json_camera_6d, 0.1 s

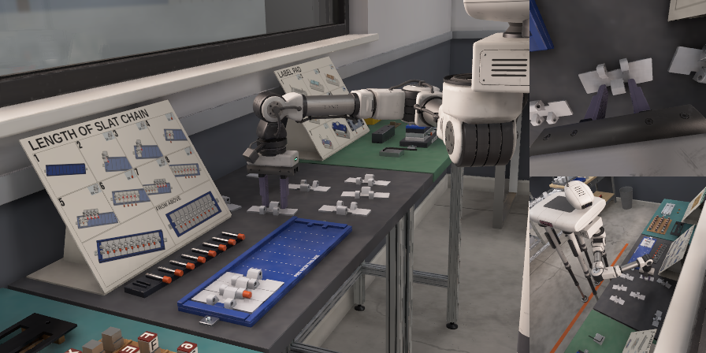R 24 60 1452, 5 96 28, -93 -5 36, 35. Base. Camera 477, -5 -96 -28
{"arm": {"position": [0.024, 0.060, 1.452], "rotation": [-0.365, 0.277, -0.889, -0.930, -0.055, 0.365], "gripper": 0.035}, "base": [0.000, 0.000, 0.000]}

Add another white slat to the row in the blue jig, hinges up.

{"arm": {"position": [0.024, 0.059, 1.452], "rotation": [-0.365, 0.277, -0.889, -0.930, -0.055, 0.364], "gripper": 0.009}, "base": [0.000, 0.000, 0.000]}
